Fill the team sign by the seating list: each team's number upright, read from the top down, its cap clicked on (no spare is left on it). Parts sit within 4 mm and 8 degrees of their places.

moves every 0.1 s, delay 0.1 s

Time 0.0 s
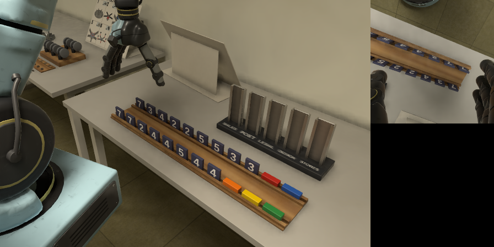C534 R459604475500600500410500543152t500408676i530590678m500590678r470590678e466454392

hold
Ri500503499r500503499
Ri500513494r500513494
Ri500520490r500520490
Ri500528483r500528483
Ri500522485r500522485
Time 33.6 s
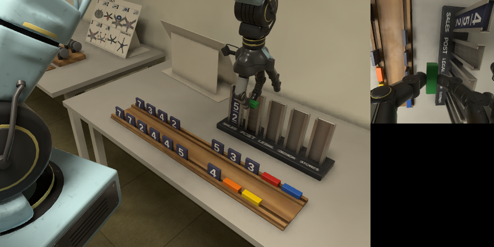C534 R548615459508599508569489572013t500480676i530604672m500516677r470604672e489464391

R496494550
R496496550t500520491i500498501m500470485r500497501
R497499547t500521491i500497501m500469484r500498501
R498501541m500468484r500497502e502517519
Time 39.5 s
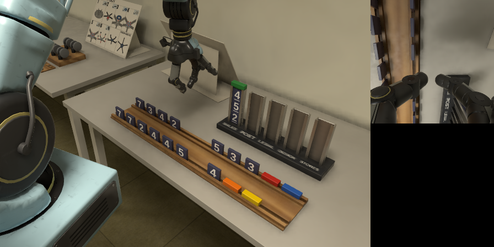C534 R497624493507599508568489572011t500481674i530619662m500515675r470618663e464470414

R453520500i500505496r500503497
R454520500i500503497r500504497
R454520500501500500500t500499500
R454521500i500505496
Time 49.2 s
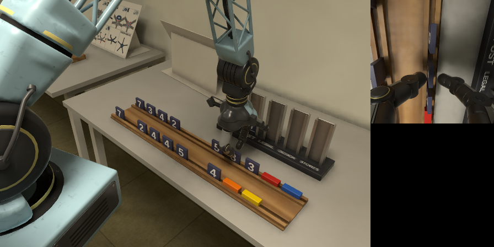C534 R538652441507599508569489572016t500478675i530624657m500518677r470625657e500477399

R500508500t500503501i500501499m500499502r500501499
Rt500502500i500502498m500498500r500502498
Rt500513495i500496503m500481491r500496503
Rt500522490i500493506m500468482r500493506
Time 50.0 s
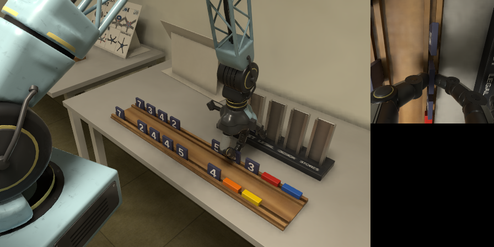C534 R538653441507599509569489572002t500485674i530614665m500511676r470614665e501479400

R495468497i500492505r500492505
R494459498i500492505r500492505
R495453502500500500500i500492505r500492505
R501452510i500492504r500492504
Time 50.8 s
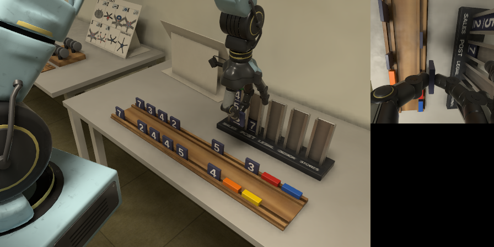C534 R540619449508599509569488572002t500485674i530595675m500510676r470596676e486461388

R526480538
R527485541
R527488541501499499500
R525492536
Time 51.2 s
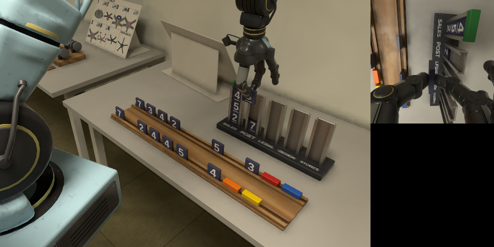C534 R550611466507599508569489572002t500485674i530595676m500510676r470595676e489465392

R522494530
R516496523
R511497516
R506498508
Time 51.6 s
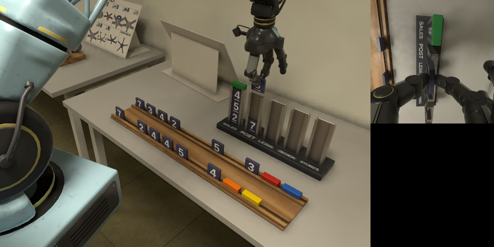C534 R559608478508599509568488572002t500485674i530595676m500510676r470595676e493472399

hold
hold
R499500500
hold
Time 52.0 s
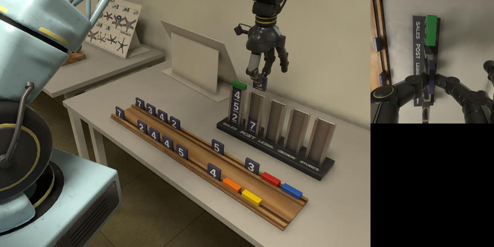C534 R560608479508599509568488572002t500485674i530595676m500510676r470595676e494473400

hold
R500507500498501502500
R500514501496501504500
R500518502497500503500
R500516501t500516493m500477489r500499500
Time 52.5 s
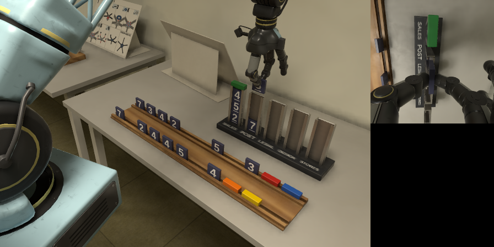C534 R560611479505600506569492572002t500485674i530595676m500510676r470595676e495476402

R499515500500500500500t500505498m500492497r500499500
R500516500t500499500m500499500r500501500
R500511500m500500499r500501500
Rt500499500m500500499
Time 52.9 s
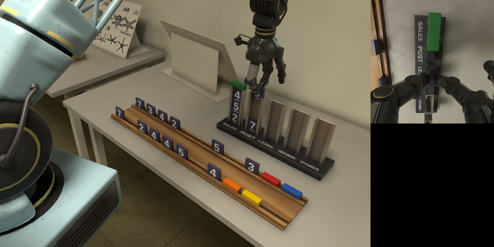C534 R560618480504600505569493572005t500484675i530595676m500512676r470595676e498480404

Rm500500499
Rt500497500i500502499m500503500r500502499
Rt500496499m500505500
hold
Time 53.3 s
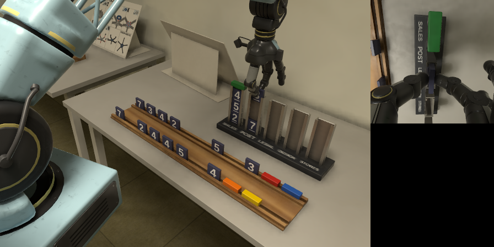C534 R560619480504600505569493572008t500482675i530595676m500513676r470596676e498480404

Rt500497500i500512494m500504501r500512494
Rt500498501i500516491m500503501r500518489
Rt500498501i500520488m500503501r500518489
R500499500t500498501i500517488m500503501r500515489
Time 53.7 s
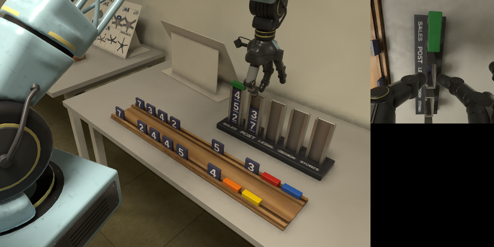C534 R560619480504600505569493572017t500478675i530605670m500518677r470607670e498480404

R500494500i500512491r500511492
R499489498i500507494r500507494
R492487489501500499500i500504497
R484488478r500502498
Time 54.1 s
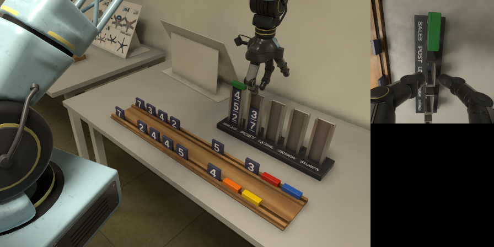C534 R560617479504600505569493572021t500477675i530622659m500521678r470622659e497479404

R477495467501500499500
R472504460501500499500
R471513457501500499500
R471517458
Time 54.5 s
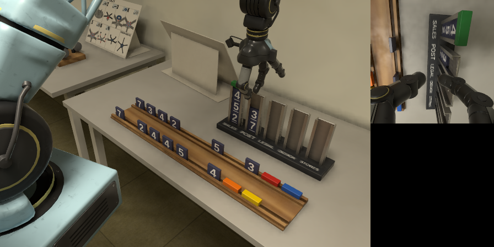C534 R550615466506600508569490572021t500477675i530625657m500521678r470624657e491468396

R472522460500500500500
R474525461
R474527461500500500500
R474528463
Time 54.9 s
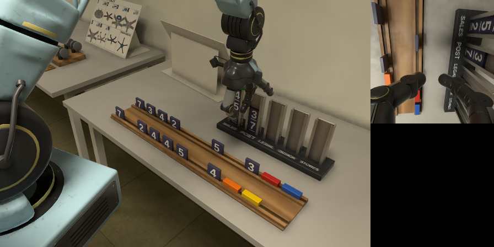C534 R538624449507599509569489572021t500477675i530625657m500521678r470624657e488463390

R475530464
R476531465
R479529469
R482525473
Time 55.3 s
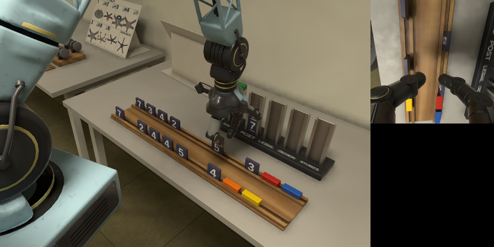C534 R527637433508599509568488572021t500477675i530625657m500521678r470624657e490464390

R487519480
R491513487
R495507494
hold
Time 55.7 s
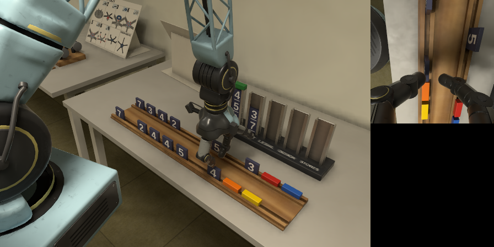C534 R521646424507599509568488572021t500477675i530624657m500521678r470624657e493467391

hold
hold
R500510499500501499500t500502500m500498500
R499519498t500504499i500499501m500493498r500498502
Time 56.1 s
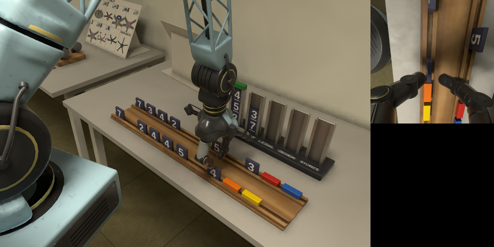C534 R521647423508599509569488572021t500477675i530624657m500521678r470624657e493467392

R499520499t500500501i500500499m500500501r500501500
R500515500t500503501m500498501
R500508500t500503501i500501499m500498501
R500503500t500505500m500495500
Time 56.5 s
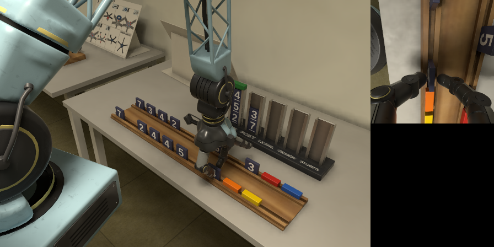C534 R521655423508599509569488571016t500479676i530624657m500518678r470625657e496473397

Rt500506500m500495500
Rt500505500m500495500
Rt500505500m500495500
R500499500t500505498i500498501m500491497r500500499
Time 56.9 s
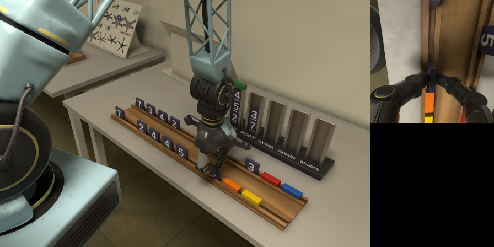C534 R521655423508599509569488571006t500484676i530625657m500514679r470624658e497473397

R500494500t500514493i500494505m500478489r500497503
R500487501t500522488i500493506m500466480r500494505
R502478504t500523488i500492506m500465479r500492506
R506471510t500523488i500492506r500492506
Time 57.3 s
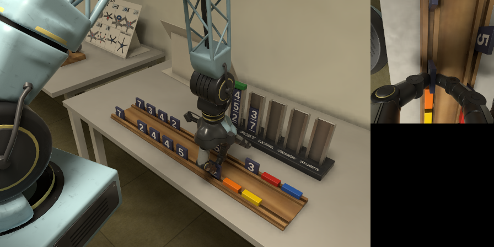C534 R521651423508599509569488571002t500486675i530619662m500512678r470619662e495471396

R512466518i500492506m500465480r500492506
R517465525i500492505r500492505
R520466530i500492505r500492505
R521468532i500492505
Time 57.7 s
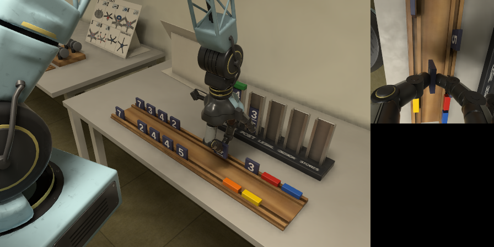C534 R527636432508599509569488571002t500486675i530609669m500512678r470608670e489463390

R522470533i500492505r500493504
R524471534i500492504
R524473534i500493504
R525475535i500494502r500497501e506504502
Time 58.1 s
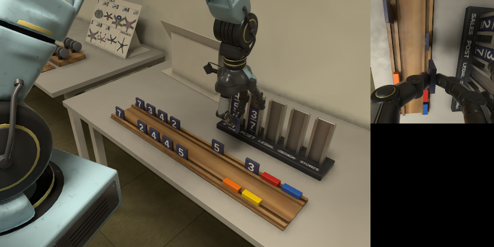C534 R536623446508599509569488571002t500486675i530599674m500512678r470601674e485461389

R525477536e508507505
R526479537i500498501r500497501e507509509
R526481538r500496502e508512512
R526483537501499500500e509515513
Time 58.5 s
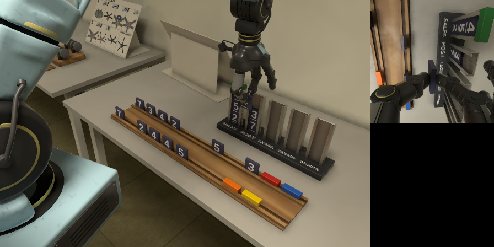C534 R547613462508599508569489571002t500486675i530595676m500512678r470598675e488464392

R525487534e510516514
R522491530
R517495523
R511498515
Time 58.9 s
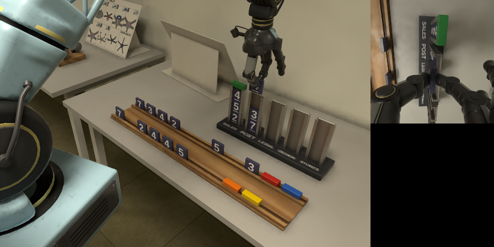C534 R558608476507599509569489572002t500486675i530595676m500512678r470595677e492470398

R505499507
hold
R500500500
hold
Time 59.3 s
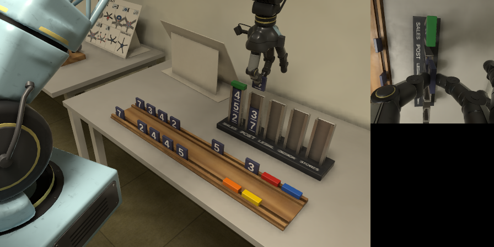C534 R560608479508599509568488572002t500486675i530595676m500512678r470595677e494473400

R500501500
R500507499
R500514498
R500517499
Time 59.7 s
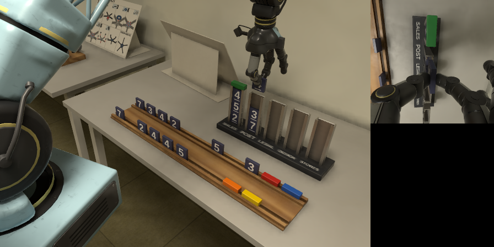C534 R560610479508599509568488572002t500486675i530595676m500512678r470595677e494474400

R500516500t500517492m500472486
R500516500t500506498m500490496
R500516500t500499500m500500501
R500511500m500501500
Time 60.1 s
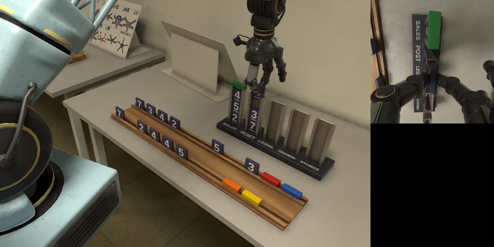C534 R560617479508599509568488572004t500485676i530595676m500512678r470595677e496477402

Rt500499499
Rm500500499
Rt500498499m500502499
Rt500493500i500510495m500507499r500510495
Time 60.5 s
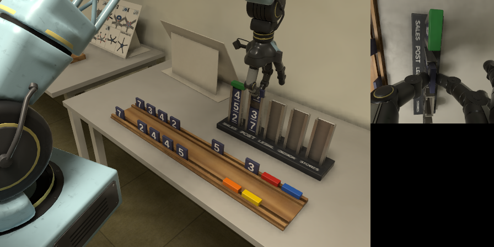C534 R560619479508599509568488572007t500484675i530595676m500514678r470595677e497478403

Rt500491501i500517491m500508500r500517491
Rt500494501i500519489r500522486
Rt500498501i500515489m500502501r500518487
R500497500t500497500i500511491m500503500r500512491
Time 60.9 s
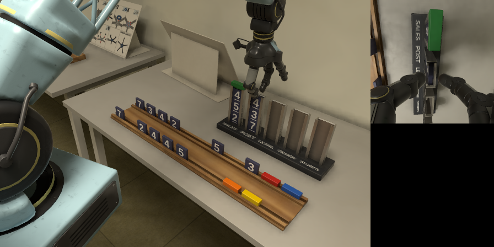C534 R560619479508599509568488572022t500476676i530612667m500522678r470613666e497478403

R500491500t500494500i500510492m500506500r500508493
R498487493
R495485483i500504497
R492489470
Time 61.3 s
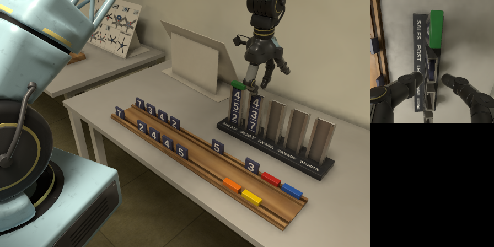C534 R559615477508599509568488572032t500472676i530624658m500527678r470620661e495476402

R490495459r500503497
R490502454r500503497
R491507453r500503497
R493513454r500503497
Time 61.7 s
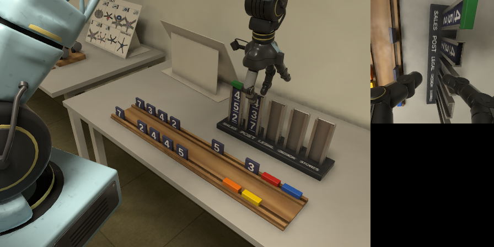C534 R555614459508599510568487572034t500471676i530625657m500528678r470617663e492467392

R494517455
R497520456r500505496
R500524458
R503528461
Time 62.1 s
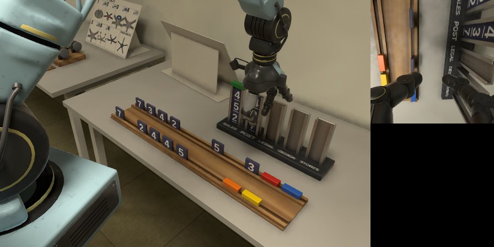C534 R553622440508599510568487572034t500470676i530625657m500528678r470617664e494463384

R506532464r500505496
R509535468499500500500r500505496
R512537472
R514536478
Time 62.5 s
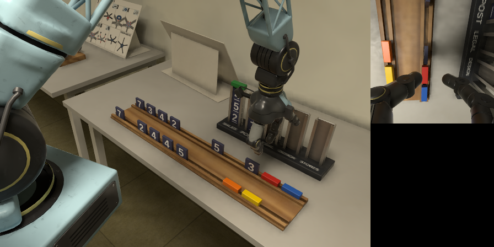C534 R556636425508599509568488572034t500470676i530625657m500528678r470624658e503468381

R514533483
R512527488r500502498
R509519493
R505511497
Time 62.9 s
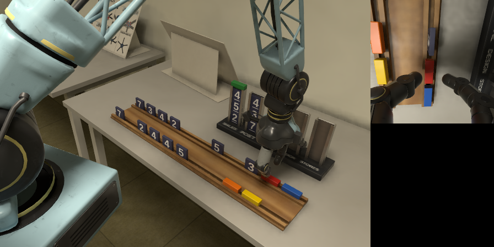C534 R562650418508599509568489572034t500470676i530625657m500528678r470623659e514477380

hold
R500500500r500503497
hold
Rr500502498
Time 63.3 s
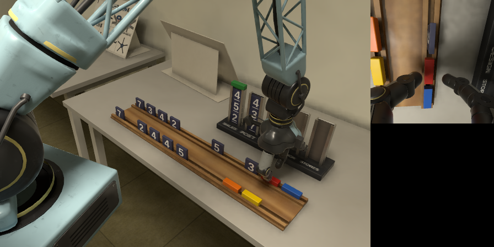C534 R563651418508599509568488572034t500470676i530625657m500528678r470623659e516479380

R500505499t500501500m500499500
R499513499500501500500t500506499i500499501m500491498r500501499
R500517499t500502500i500500499m500498500r500503497
R500517500t500504500m500497500r500503497
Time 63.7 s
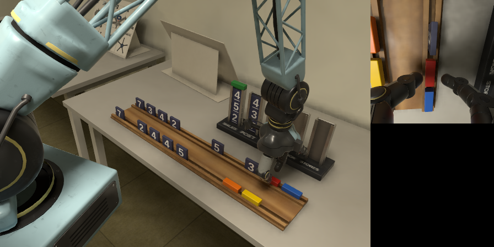C534 R563655418508599509569488572028t500473676i530624657m500524677r470621660e517481381

R500511500t500506500i500501499m500496501
Rt500509500m500492500
Rt500505500m500496500
Rt500498500m500495500
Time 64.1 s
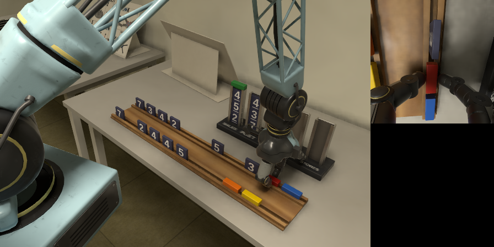C534 R563659418508599509569488571018t500478676i530622660m500519678r470621660e520485383

Rt500506498i500502498m500491497r500503497
R500496500t500515494i500498502m500478490r500499500
R500490500t500525489i500494505m500468483r500496503
R498480499t500525489i500492507m500468483r500494505
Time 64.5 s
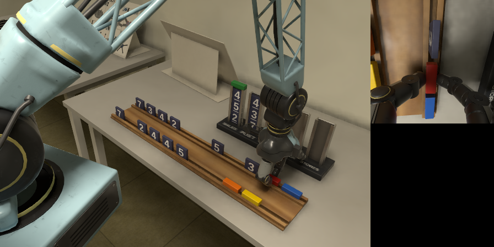C534 R563658418508599509569488571013t500479676i530621661m500515677r470618663e519484382

R495471497i500492506m500467483r500495504
R492461498i500493505r500496503
R489453502i500495504
R487451511i500494504r500497502
